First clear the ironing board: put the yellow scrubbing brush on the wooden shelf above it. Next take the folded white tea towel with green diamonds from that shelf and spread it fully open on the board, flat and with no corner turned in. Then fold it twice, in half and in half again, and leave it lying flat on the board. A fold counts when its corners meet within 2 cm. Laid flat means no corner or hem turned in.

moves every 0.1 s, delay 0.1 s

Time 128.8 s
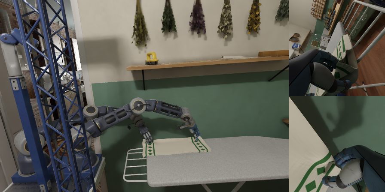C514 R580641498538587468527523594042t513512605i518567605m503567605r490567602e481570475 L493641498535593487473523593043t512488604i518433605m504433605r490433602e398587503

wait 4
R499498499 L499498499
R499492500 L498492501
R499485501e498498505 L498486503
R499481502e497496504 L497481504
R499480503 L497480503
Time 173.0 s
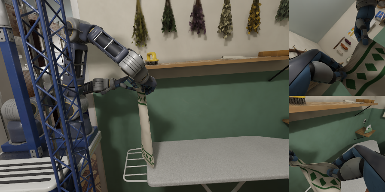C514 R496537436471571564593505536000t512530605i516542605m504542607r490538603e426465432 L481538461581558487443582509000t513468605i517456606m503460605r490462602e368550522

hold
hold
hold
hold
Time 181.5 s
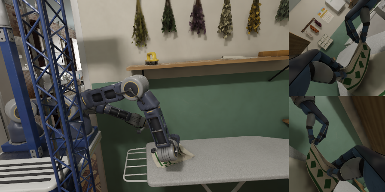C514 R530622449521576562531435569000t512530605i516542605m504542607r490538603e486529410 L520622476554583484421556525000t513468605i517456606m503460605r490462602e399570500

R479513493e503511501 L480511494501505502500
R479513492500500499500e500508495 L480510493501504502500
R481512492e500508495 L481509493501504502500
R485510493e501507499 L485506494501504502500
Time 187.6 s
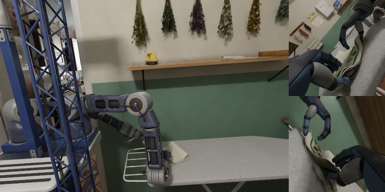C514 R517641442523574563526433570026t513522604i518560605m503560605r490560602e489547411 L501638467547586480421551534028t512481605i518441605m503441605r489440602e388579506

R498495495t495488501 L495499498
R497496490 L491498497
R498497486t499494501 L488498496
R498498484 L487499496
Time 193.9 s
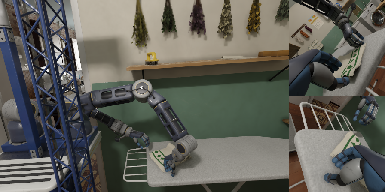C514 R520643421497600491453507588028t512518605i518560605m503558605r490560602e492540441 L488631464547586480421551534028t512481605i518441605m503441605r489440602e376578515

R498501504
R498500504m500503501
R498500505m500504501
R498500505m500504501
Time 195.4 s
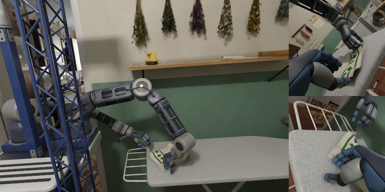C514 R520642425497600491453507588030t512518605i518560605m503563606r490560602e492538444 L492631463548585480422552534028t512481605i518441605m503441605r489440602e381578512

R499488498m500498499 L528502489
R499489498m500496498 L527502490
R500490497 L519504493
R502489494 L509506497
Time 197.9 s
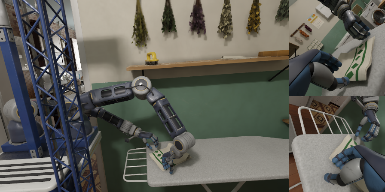C514 R518640421497600491453507588029t512518605i518560605m503560605r490560602e492536443 L502634467548585479422552535028t512481604i518441605m503441605r489440602e389576507

R499503500 L495493500
L497496499
hold
hold
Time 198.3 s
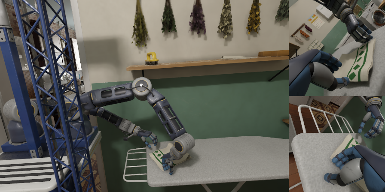C514 R518642422497600491453507588029t512518605i518560605m503560605r490560602e492537443 L500632467548585479422552535028t512481604i518441605m503441605r489440602e387574509

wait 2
R499500499
hold
R499500499
R499500500
R499501502
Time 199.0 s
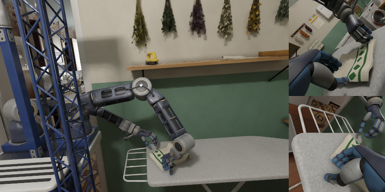C514 R518642422497600491453507588029t512518605i518560605m503560605r490560602e492538443 L500632467548585479422552535028t512481604i518441605m503441605r489440602e387574509

R500501504
R500500504
R500500503
R499501503
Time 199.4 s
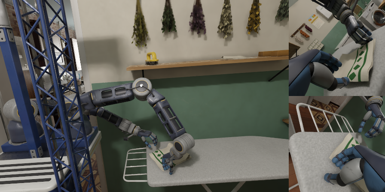C514 R518643424497600491453507588029t512518605i518560605m503560605r490560602e492538444 L500632467548585479422552535028t512481604i518441605m503441605r489440602e387574509

R500501504
R500501504m500501501
R500501504
R500501504
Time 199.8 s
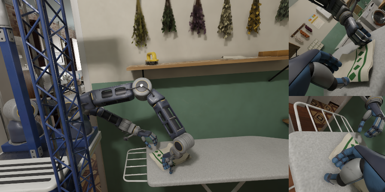C514 R519643425497600491453507588028t512518605i518559605m503558604r490560602e492538445 L500632467548585479422552535028t512481604i518441605m503441605r489440602e387574509

R500500504m500503502
Ri500502501m500504502
R499501500
Rm500505502
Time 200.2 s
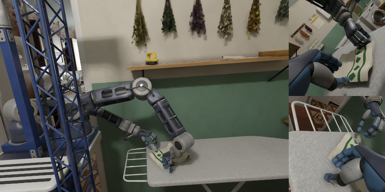C514 R519643426497600491453507588027t512518605i518559605m504558605r490560602e492538445 L500632467548585479422552535028t512481604i518441605m503441605r489440602e387574509

R499501500
Ri500502500
R499501501m500506501
R499501503
R500501505m499507502
R500500505
hold
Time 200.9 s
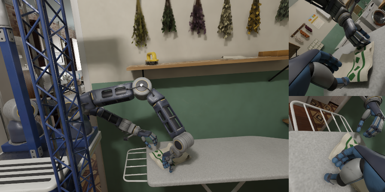C514 R519643427497600491453507588028t512518605i518559605m504559605r490560602e492538446 L500632467548585479422552535028t512481604i518441605m503441605r489440602e387574509

R499501501
Ri500499500
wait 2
Rm500506502 L504501493501500501500
L509502485501499502500
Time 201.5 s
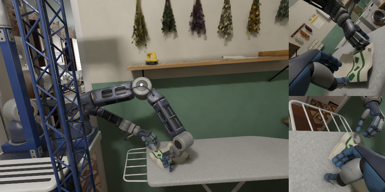C514 R519643428497600491453507588028t512518605i517559605m503559605r490560602e492538447 L500632467548585479422552535028t512481604i518441605m503441605r489440602e387574509

L513504478501499503500
L515505475501500503500
Rm499507502 L513507480501500503500
R499501500 L508509488
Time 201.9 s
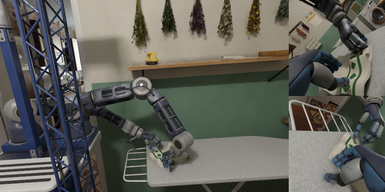C514 R519643428497600491453507588028t512518605i517559605m504559605r490560602e492538447 L506634459544588481420548535028t512481604i518441605m503441605r489440602e395573503

L503510494
L500511497501500500500
L499508502
L499503505
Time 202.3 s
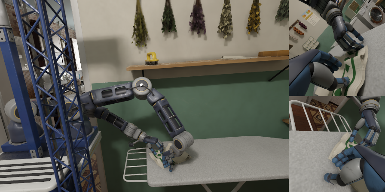C514 R519643428497600491453507588028t512518605i517559605m503559605r490560602e492538447 L508639456542589482419546535028t512481604i518441605m503441605r489440602e398576499

L498500507
L498500507
Rm500507502 L498499507
L498499507
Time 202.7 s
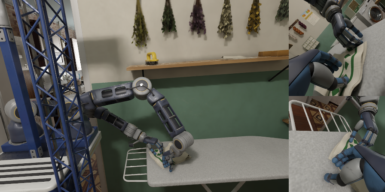C514 R519643428497600491453506588028t512518605i517559605m503559605r490560602e492538447 L508640459543589482419546535027t513480604i518441605m503441605r489440602e398575499

L498500507
L498500507
hold
L499499501t499503501
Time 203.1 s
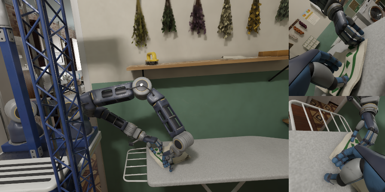C514 R519643428497600491453506588029t512518605i517559605m504560605r490560602e492538447 L508640462543589482419546535026t514479604i518441605m503441605r489440602e397575500

hold
Lt498504501
hold
R499500500 Lt497510500i500495500m500495500r500495500
R499495500 L499494500t497516499i500490500m500490500r500491500
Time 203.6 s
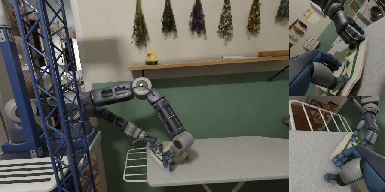C514 R519643428497600491453506588029t512518605i517559605m503560605r490560602e492538447 L508640463543589482419546535026t514479605i518441605m503440605r489439602e397574500

R499489499 L499488500t497518499
R499485498m499500500 L498484501t498515499
R500484498m500495499 L497484501t500509499
R501487497m500494498 L497489502501503502500t501500500
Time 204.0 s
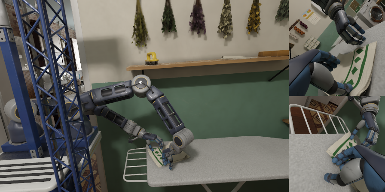C514 R519638428497600491453507588031t512518605i517559605m503565607r490560602e491535447 L507635463543589482419546535053t511497604i518431605m503431605r489431602e397571502

R501492496 L497495503503506504500t502494501
R501496495 L496498504503508505500t501493501
R501496495 L495499506503508505500e514471488
R502496495 L495499507504508505500t500497500e514473486
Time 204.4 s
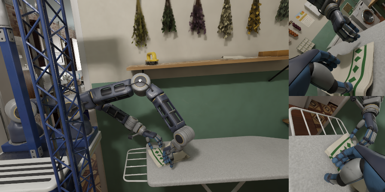C514 R520636427497600491453507588029t512518605i517559605m503560605r490560602e491532447 L506634465535592481420540544049t512493605i518431605m503431605r489431602e400561500

R502496495 L495499506504508505500e514481486
R502496495 L495500506503508506500e511486486
R502496495 L495500506503508506500
R501497495 L495500505503507505500
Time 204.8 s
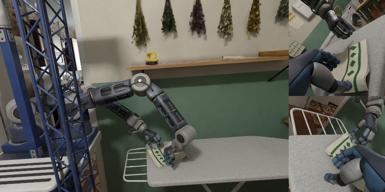C514 R521634425497600491453507588029t512518605i517559605m503560605r490560602e491533446 L503634469524595482423530557047t512491605i518431605m503431605r489431602e407551493

R501497496 L496499503503505503500
hold
L498499500501501501500
hold
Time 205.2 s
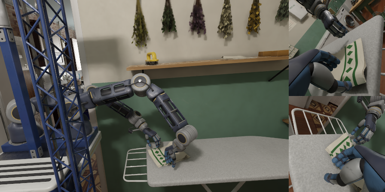C514 R522633424497600491453507588029t512518605i517559605m503560605r490560602e491533445 L502634470520597484425526561047t512491605i518431605m503431605r489431602e408550491

L499499499500500500500
L499500499
L499503500
L498507500
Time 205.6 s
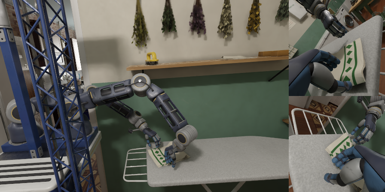C514 R522633424497600491453507588029t512518605i517559605m503560605r490560602e491533445 L502635470520597484425526561047t512491605i518431605m503431605r489431602e409551491

L497510500
L497510501
L498510501
L498509501
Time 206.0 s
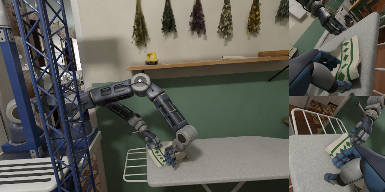C514 R522633424497600491453507588029t512518605i517559605m503560605r490560602e491533445 L501639471520597484425526561047t512491605i518431605m503431605r489431602e408553491

L498504500
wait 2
L499499499
Lt500495500i500505500m500505500r500505500
L499500500
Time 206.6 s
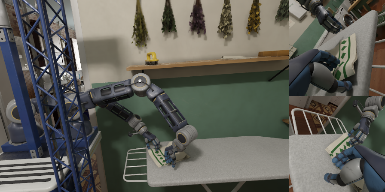C514 R522633424497600491453507588029t512518605i517559605m503560605r490560602e491533445 L501641471520597484425526561047t512491605i518431605m503431605r489431602e408556491

Lt500495500i500505500m500505500r500505500
Lt500496500i500505500m500506500r500505500
L498499500t500496500i500505500m500505500r500505500
L498500500t500496500i500505500m500506500r500505500
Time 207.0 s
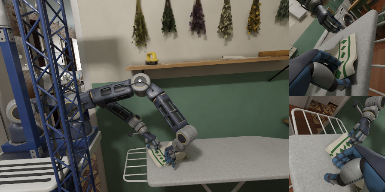C514 R522633424497600491453507588029t512518605i517559605m503560605r490560602e491533445 L501641471520597484425526561034t512485605i518438605m503438606r489438602e408556491

L499500500t500496500i500505500m500506500r500505500
L499500500t500496500i500505500m500506500r500505500
Lt500495500i500505500m500506500r500505500
L498500501t500495500i500505500m500506500r500505500
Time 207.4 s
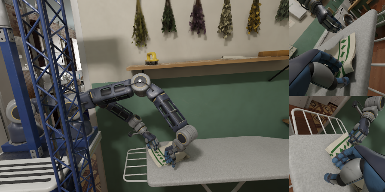C514 R522633424497600491453507588029t512518605i517559605m503560605r490560602e491533445 L501642472520597484425526561023t513480605i518444605m503445606r489444602e408556491

Lt500495500i500506500m500506500r500505500
L499500500t500495500i500506500m500506499r500506500
L499500500t500495500i500506500m500507499r500506500
Lt500494500i500506500m500506500r500506500
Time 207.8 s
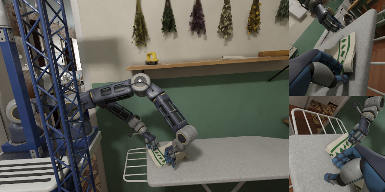C514 R522633424497600491453507588029t512518605i517559605m503560605r490560602e491533445 L501642472520597484425526561011t513475605i518450606m503452606r489451602e408557492

L499499500t500494500i500507500m500505500r500506500
Lt500493500i500508499m500506500r500506500
Lt500492499i500509498m500507499r500506500
Lt500492499r500505499
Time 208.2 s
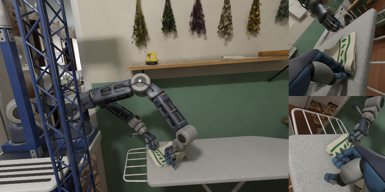C514 R522633424497600491453507588029t512518605i517559605m503560605r490560602e491533445 L501642473520597483425526561000t512470605i518455606m503458606r489458603e408557492

Lt501492499i499506498
Lt501493498i499505498
L499499499t501488496i499509497m501503499
Lt502483494i498512496m501504498
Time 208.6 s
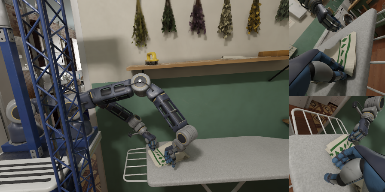C514 R522633424497600491453507588029t512518605i517559605m503560605r490560602e491533445 L501642473520597484425526561000t512468606i518457606m503462605r489462602e408557492

Lt502482494m501504498
hold
hold
hold
L499494499t503484494i500510496m500502499r500499501
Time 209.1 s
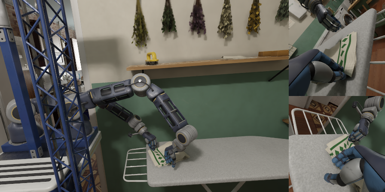C514 R522633424497600491453507588029t512518605i517559605m503560605r490560602e491533445 L501642473520597484425526561000t511468605i516457606m504463605r489462602e408557492

L499490499t502493497i501502499m499494500r500493501
L499487499t501504499i501491501m499485501r499486501
L498487499t501510499i501486501m499482501r499485500
L497488500499499499500t501510499i500485499m500483500r501491499
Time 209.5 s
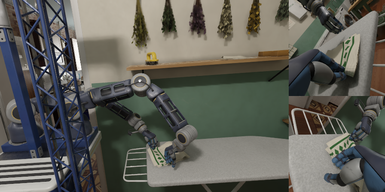C514 R522633424497600491453507588029t512518605i517559605m503560605r490560602e491533445 L501638473520597484425526561002t512469605i517455606m503455605r489452603e408554492

L495491499499499498500i500488499m500492500r501493499
L492494500498497496500t500503500i500496499r501496500
L490496501496496494500
L487498501495495493500
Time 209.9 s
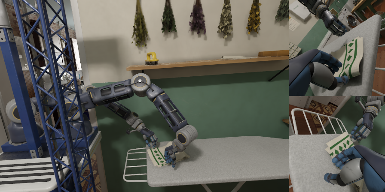C514 R522633424497600491453507588029t512518605i517559605m503560605r490560602e491533445 L498635473525595482424531558023t512478604i518442606m503443605r490444602e404551497

L487498500496494493500
L487498501496495493500
L487498501495495493500
L486499501495495493500
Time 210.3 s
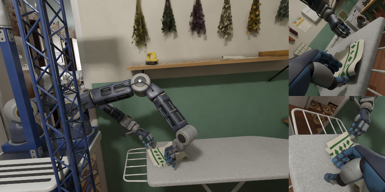C514 R522633424497600491453507588029t512518605i517559605m503560605r490560602e491533445 L494635474536591478424542549023t512478604i518443605m503443605r490443602e393558507

L486499500496495493500
L487498500496494493500
L488498500495495493500
L489499500496496494500
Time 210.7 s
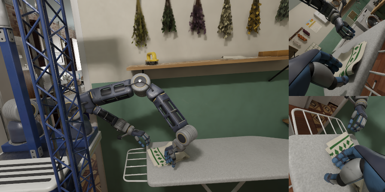C514 R522633424497600491453507588029t512518605i517559605m503560605r490560602e491533445 L488634474548585476425553540023t512478604i518443605m503443605r490443602e379571515

L491499500497497495500
L495498499499498497500
hold
hold
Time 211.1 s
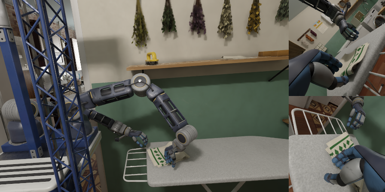C514 R522633424497600491453507588029t512518605i517559605m503560605r490560602e491533445 L486634474553581475427559535023t512478604i518443605m503443605r490443602e371581516

hold
R501498506t501489500i500512500m500511500r500511500
R503496515501499500500t501477500i500524500m500520501r500519501
R504495523503498500500t500473498i500525499m500527500r500524501
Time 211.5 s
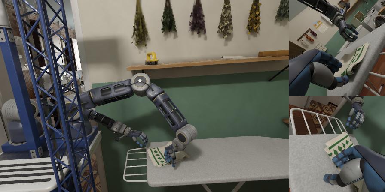C514 R522633427497600491453507588040t513513605i518566606m503566605r490566603e491532446 L486634474553581475427559535023t512478604i518443605m503443605r490443602e371581516

R505494526504498499500i500516499r500520499 L499499499
R505494528503497499500i500509498m500511499
R505494528503497500500
R505495529504497500500
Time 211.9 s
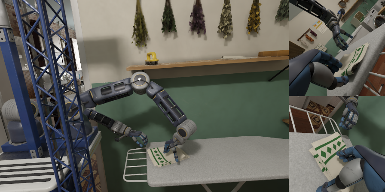C514 R525631441498600496449502586081t512490603i518587605m503589605r489589602e490531452 L486634474553581475427559535023t512478604i518443605m503443605r490443602e371581516

R506497527504498500500
R505500525503498500500
R504503522
R504505519501499499500
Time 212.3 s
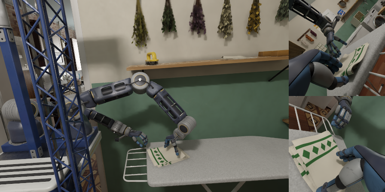C514 R527631452498600500446499584081t512490603i517587605m503590605r489590602e489532456 L486634474553581475427559535023t512478604i518443605m503443605r490443602e371581516

R505506518501499499500
R505507518502499500500
R504508517
R504508513
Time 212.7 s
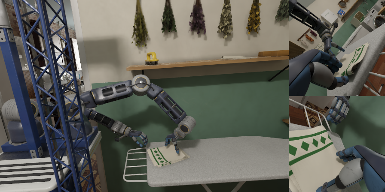C514 R529634460498600502445497584081t512490603i517587605m503590605r489590602e489535459 L486634474553581475427559535023t512478604i518443605m503443605r490443602e371581516

R505507508
R505507504
R506506503i500502499
R506505502
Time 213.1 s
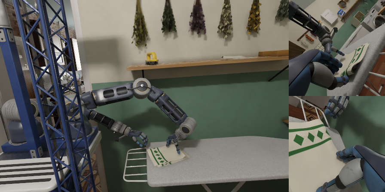C514 R532638463498600502445497584081t512490603i517587605m503590605r489590602e490540460 L486634474553581475427559535023t512478604i518443605m503443605r490443602e371581516

R507502502
R507501502
R507501502
R508501502
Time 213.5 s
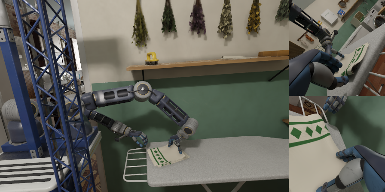C514 R536639465498600502445497584081t512490603i517585605m503590605r489590602e491545459 L486634474553581475427559535023t512478604i518443605m503443605r490443602e371581516

R507501501
R507501501
R507500502
hold
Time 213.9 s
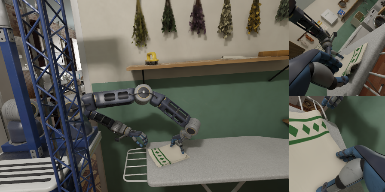C514 R539640466498600502445497584081t512490603i517585605m503590605r490590602e491549457 L486634474553581475427559535023t512478604i518443605m503443605r490443602e371581516

hold
Rt501500500
hold
hold
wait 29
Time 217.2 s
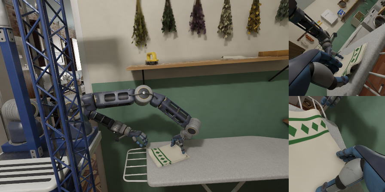C514 R539640467498600502445497584081t513490603i517587605m503590605r490590602e491549457 L486634474553581475427559535023t512478604i518443605m503443605r490443602e371581516

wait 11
R500500499500499500500
hold
R500501500501498500500t499500500
R501501500
R500502499500499500500
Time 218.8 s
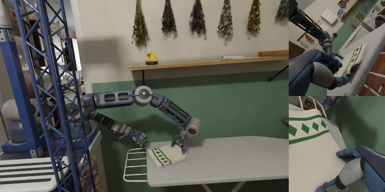C514 R540641467498600503443497582081t513490603i517587605m503590605r490590602e492551456 L486634474553581475427559535023t512478604i518443605m503443605r490443602e371581516

R500501499500498499500
R500501500
R500501500500499500500
R501500499500499500500
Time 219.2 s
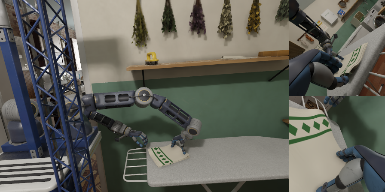C514 R540642467499600503442497581081t512490603i517587605m503590605r490590602e492552456 L486634474553581475427559535023t512478604i518443605m503443605r490443602e371581516

R501500499500498500500
R500501499
R500501499501499500500
R501501500501498500500
